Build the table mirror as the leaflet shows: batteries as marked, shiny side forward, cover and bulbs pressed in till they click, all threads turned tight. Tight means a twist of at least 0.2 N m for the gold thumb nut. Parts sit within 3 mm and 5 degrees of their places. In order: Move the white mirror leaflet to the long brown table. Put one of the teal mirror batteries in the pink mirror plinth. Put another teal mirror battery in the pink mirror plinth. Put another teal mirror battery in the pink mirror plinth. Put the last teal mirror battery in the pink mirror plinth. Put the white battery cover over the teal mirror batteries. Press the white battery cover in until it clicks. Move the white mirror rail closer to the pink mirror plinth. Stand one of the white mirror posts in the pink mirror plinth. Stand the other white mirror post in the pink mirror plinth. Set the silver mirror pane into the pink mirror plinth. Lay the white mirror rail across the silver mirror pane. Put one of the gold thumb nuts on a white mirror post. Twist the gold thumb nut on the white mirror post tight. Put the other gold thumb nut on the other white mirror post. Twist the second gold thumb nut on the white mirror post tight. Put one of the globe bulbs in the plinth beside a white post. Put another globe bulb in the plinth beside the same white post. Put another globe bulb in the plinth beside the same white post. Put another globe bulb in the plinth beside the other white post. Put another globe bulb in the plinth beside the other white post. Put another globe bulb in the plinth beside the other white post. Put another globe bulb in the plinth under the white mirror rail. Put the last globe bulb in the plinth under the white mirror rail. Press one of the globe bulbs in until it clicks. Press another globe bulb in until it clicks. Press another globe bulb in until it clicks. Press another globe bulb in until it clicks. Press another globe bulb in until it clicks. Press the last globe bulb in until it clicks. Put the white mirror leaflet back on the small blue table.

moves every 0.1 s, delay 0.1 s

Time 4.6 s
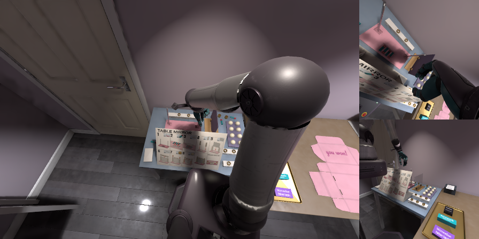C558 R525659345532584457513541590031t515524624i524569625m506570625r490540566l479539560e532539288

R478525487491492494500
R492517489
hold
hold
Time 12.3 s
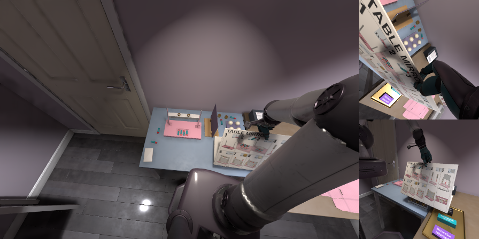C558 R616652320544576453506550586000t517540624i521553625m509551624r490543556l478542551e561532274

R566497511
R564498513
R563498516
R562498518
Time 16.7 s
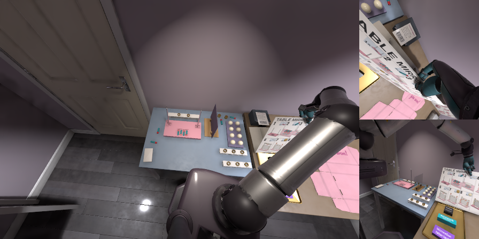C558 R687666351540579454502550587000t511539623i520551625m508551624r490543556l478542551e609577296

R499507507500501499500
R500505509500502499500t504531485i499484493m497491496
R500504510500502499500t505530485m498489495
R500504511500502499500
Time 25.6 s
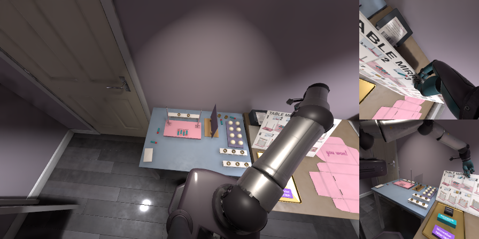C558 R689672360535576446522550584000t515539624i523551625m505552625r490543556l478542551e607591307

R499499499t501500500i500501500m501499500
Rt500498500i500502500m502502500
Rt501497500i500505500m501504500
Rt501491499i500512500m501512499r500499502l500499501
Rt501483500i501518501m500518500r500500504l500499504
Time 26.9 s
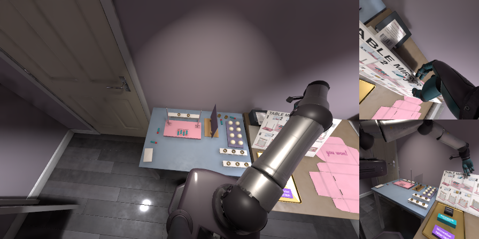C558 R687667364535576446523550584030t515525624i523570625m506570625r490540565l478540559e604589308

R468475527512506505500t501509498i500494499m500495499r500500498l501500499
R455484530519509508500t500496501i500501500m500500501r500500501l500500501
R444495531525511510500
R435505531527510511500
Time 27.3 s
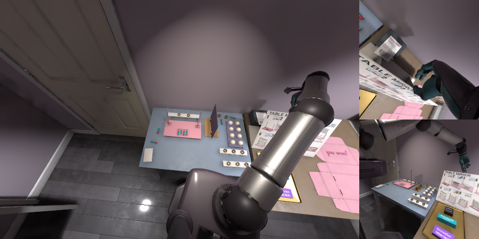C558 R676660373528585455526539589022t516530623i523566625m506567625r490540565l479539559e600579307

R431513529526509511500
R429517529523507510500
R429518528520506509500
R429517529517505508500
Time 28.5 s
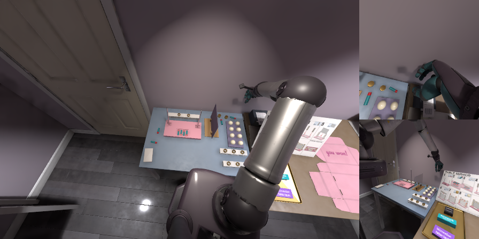C558 R615676402501600499536500593027t515526624i523568625m506568625r490540566l478539560e581567312

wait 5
R501499499
hold
hold
hold
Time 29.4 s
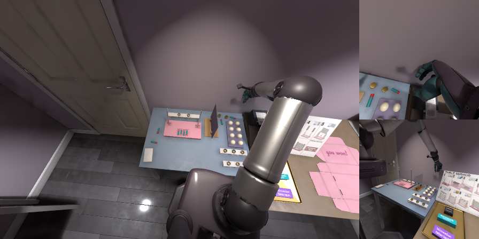C558 R614676402500600500536500593027t515526624i523568625m506568625r490540566l478539560e581568313

hold
R500502499
R500507499e501509500
R500514499e501516500
R500521498e501523499
R500526498e501527500
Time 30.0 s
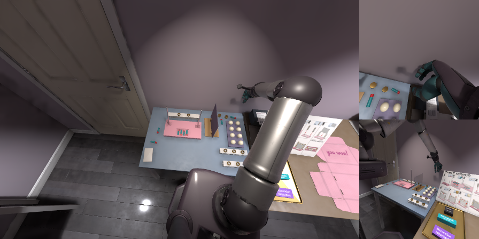C558 R614676403500600500536500593027t515526624i523568625m506568625r490540566l478539560e581569313

R500532498e501531502
R500531499e501531502
R500529499e501530502
R500526499e500528501
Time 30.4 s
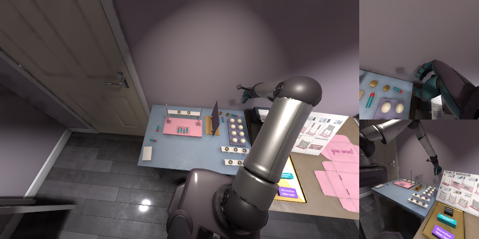C558 R614678402500600500536500593027t515526624i523568625m506568625r490540566l478539560e581570313

R500526499e500528501
R500526499e500528501
R500526499e500528501
R500525499e500527500
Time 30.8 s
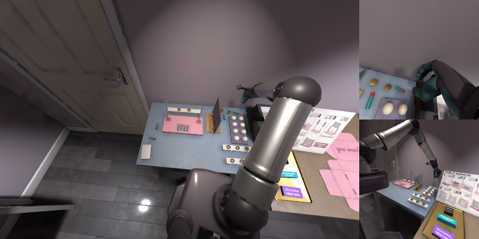C558 R614678402500600500536500593027t515526624i523568625m506568625r490540566l478539560e581570313

R500526499e500528500
R500526499e500528500
R500527499e500528500
R500526499e500528500
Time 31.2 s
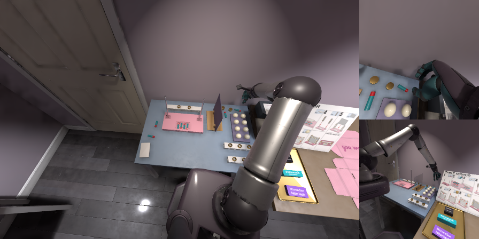C558 R614678402500600500536500593027t515526624i523568625m506568625r490540566l478539560e581570313

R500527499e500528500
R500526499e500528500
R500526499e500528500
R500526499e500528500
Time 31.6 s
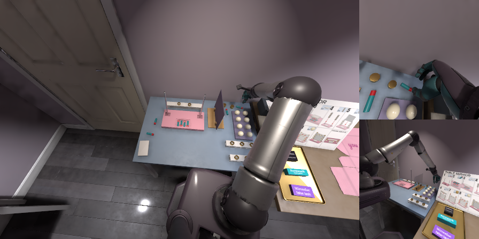C558 R614678403500600500536500593027t515526624i523568625m506568625r490540566l478539560e581570313

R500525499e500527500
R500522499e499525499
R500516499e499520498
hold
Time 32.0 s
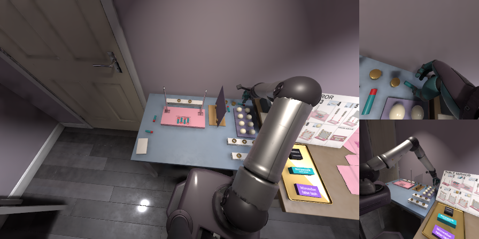C558 R614677402500600500536500593027t515526624i523568625m506568625r490540566l478539560e581569313

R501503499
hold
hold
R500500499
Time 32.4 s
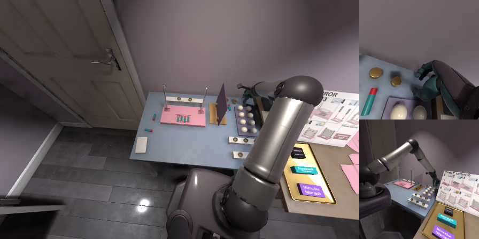C558 R614676402500600500536500593027t515526624i523568625m506568625r490540566l478539560e581568313

hold
hold
R511499494502501501500t500501500m500499500
R522498490503501501500t500508499i500497500m500496499r500500499l501500499
R529499486502500501500t500503499i500499500m500498499r501500500l501500500
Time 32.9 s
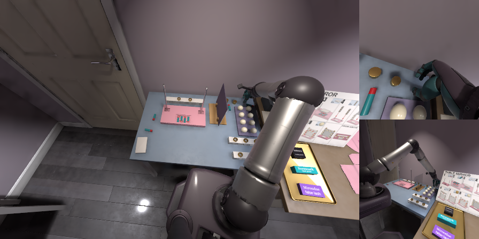C558 R617676401500600501537499593025t515527624i523568625m506567625r490540566l478539559e584568311

R527500486500499500500t501510498i500496499m500495498r500500498l500500498
R518501490t500497501i500500501m500501501r500500501l500500501
hold
R503500498499500500500
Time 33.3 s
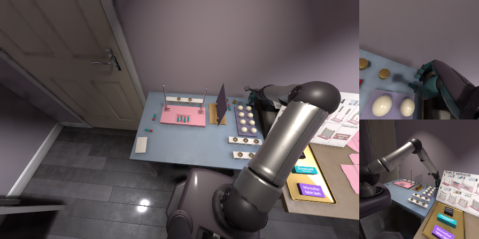C558 R624676398500600501536499593021t515530624i524567626m506565625r490540566l479539559e590568308

Rm500501500
hold
hold
R501509498500503500500i500499499
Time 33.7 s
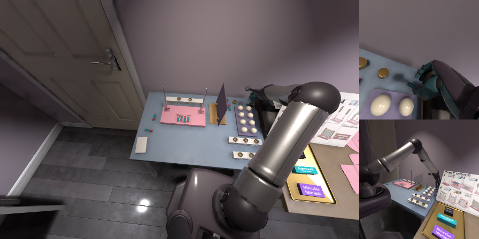C558 R624676398500600500536500593024t515528624i524567626m506566625r490540566l479539560e590569308

R502517498500506499500
R501522498500506499500
R500518499t500505500i500496500m500495500
R500511499
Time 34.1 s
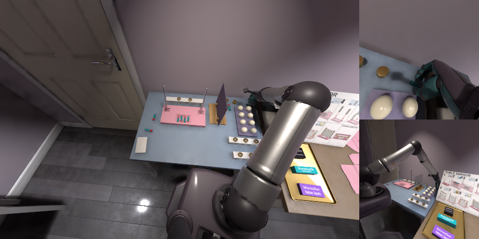C558 R625682398501600500541500591022t515528625i524565625m506565625r490540566l479539560e588571311

R500506499t500505500i500496500m500495500
Rt500505500i500496500m500495500
Rt500505500i500496500m500495500
Rt500506500i500496500m500495500
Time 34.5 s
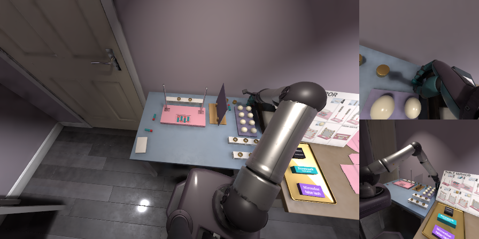C558 R625683398501600500542500591012t515532625i524560625m507559626r490540566l479539560e588572312

Rt500501499i500495500m500500499
Rt500505499i500499500m500498499
Rt500511497i499497499m499495498r500500498l500500498
R499494499t501517495i499496498m499493498r500500497l501500497
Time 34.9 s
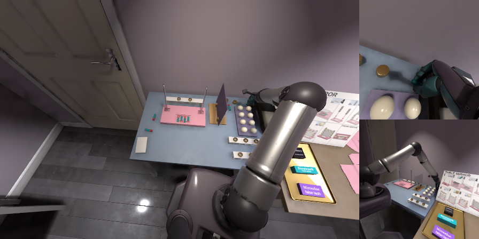C558 R625683398501600500542500591010t515533625i524558626m506558625r490540566l479539560e588572312

R497482498500501500500t501518494i499494497m499492497
R490467496501505500500i499493497r500500497l501501497
R478453491501511500500i499492497m500491496r500500497
R466444487502517499500l500500498
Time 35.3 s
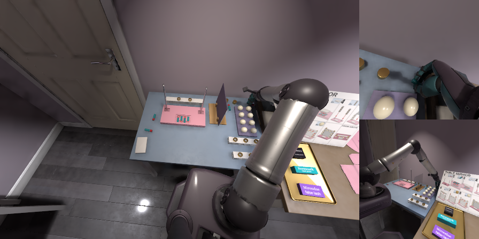C558 R622675397500600501546499589008t515535625i524559625m506558626r490540562l479540556e581566311

R457439484503521499500r500500497l500500498
R451437481503524499500
R448437479503525500500r500500497l500501498
R444439477503525500500
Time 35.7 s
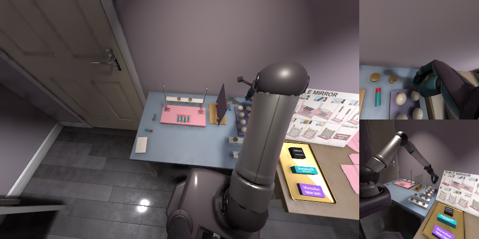C558 R607656391502600503566496575008t515535625i524558625m507558626r490540559l479540554e551552308

R441442476503525500500
R437448474503526500500r500501498l500501498
R433454472503526500500
R430464470502526500500
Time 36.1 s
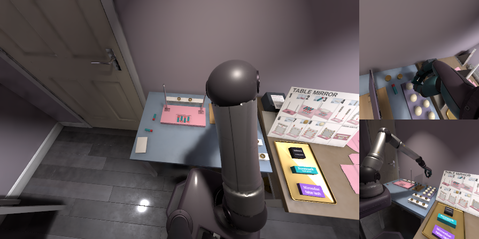C558 R587638384502600507585494553008t515535625i524558625m507558626r490541557l478541551e521548297

R427473469502526501500t502516495r499502499
R424485469501526501500
R422496471500526502500
R422508473499525502500
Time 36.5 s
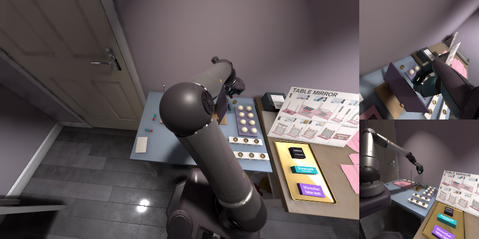C558 R563632374503600508596495526008t516534625i524558625m507558626r490542556l478541551e500552284

R423520476498523502500
R426532480497521502500
R430542484497518502500
R436552489496514502500
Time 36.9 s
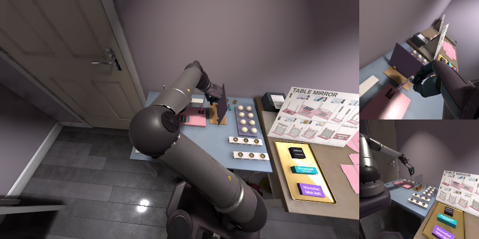C558 R538641367503600506600497501008t516534625i524558625m507558626r490542556l478541551e487561280

R442559494496511502500
R450562497496507502500
R459562500496504502500
R470556501497502502500
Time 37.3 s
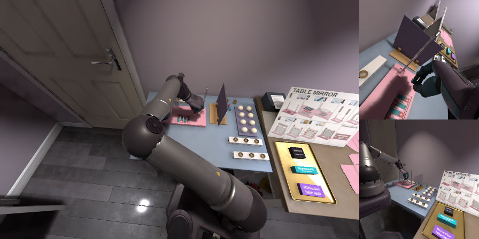C558 R521660366502600502600498491008t516534625i524558625m507558626r490542556l478541551e480574284

R481547501
R490533500
R496518499
hold
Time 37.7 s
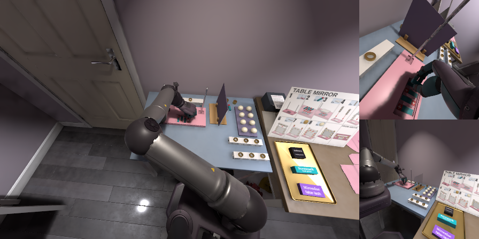C558 R515673366501600500600499490008t516534625i524558625m507558626r490542556l478541551e478582287

hold
R501500499
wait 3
R501502498500499500500
R502505497500498500500
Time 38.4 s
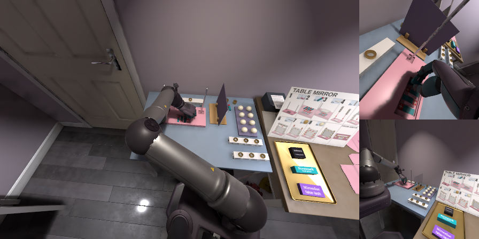C558 R515674366500600500600500491008t516534625i524558625m507558626r490542556l478541551e478582288

R502507497
R502506498
R501504499
R501503499t500512496i499494498m499494497
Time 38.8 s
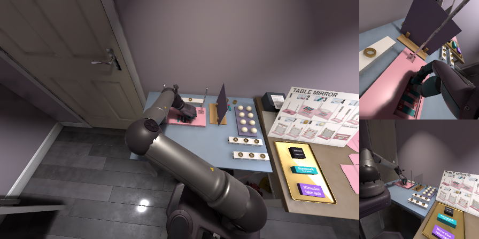C558 R516676366501600500600499492008t516534625i524558625m507558626r490542556l478541551e477583288

Rt500504499i499498499m500498499
Rt500499500i500501500m500501500
Rt500497500i500504500m500503500
Rt500495500i500505500m500505500
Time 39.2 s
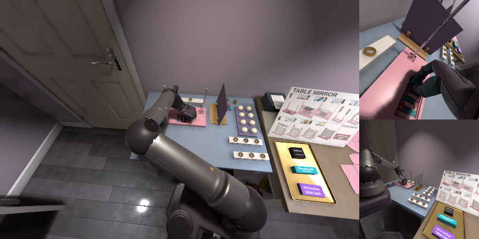C558 R516677366501600500600499492011t516533625i524559625m507559626r490542556l478541551e477583288

Rt500494499i500507500m500507499r500500503l500500503
Rt500496500i500505501m500505500r500499504l500499503
Rt500499500i500504501r500498507l501498506
Rr500499504
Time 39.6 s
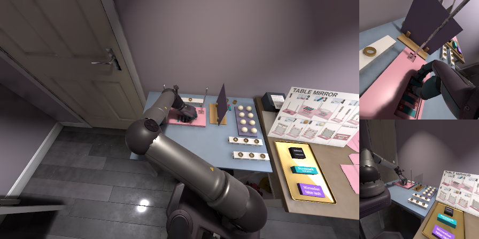C558 R516677366501600500600499492022t515527625i524565625m507565625r490542559l478541554e477583288

Ri500502500r500500504l500500503
Rr500500502l500500502
Rr500500502l500500502
Rr500500502
hold
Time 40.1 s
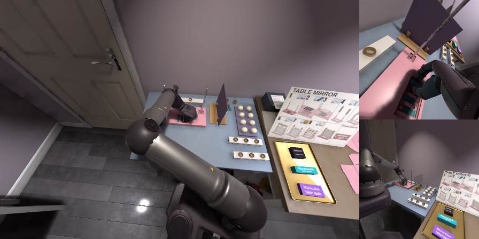C558 R516677366501600500600499492023t515528625i524566625m507565625r490541566l478539559e477583288

Rr500499501
R500496499i500500501
R500489499
R500484499i500499500e500494495
R501481499e501493495
R501484499e501494496
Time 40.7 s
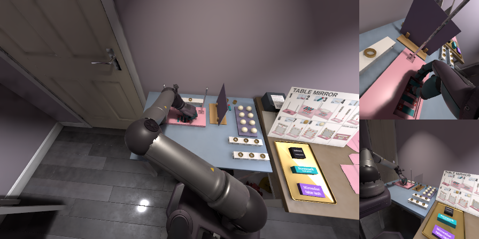C558 R516675366501600500600499492023t515528625i524566626m507565626r490540566l478539559e478582287

Re501496498
hold
hold
hold
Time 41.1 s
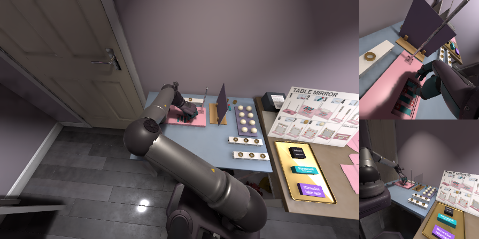C558 R516671366501600500600499492022t515528625i524566625m507565626r490540566l478539559e478580286

Rt500499500i500502501m500499499
Rt499491501i499512502m499492494
Rt499477502i497526502m499479476
Rt500466499i495531499m499479459
Rt500469497i495528496m501488462
Ri494516496m501499475
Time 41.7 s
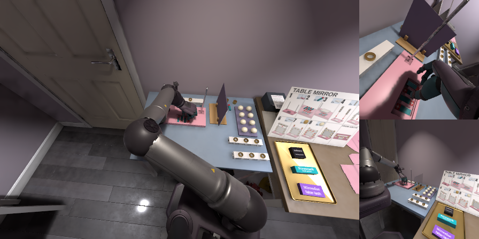C558 R516671366501600500600499492052t515501626i520595627m506543592r490540566l478539559e478580286

Rt500491498m501501489
Rm500500495
hold
R495499493502502501500t500516502i499489502m500500499
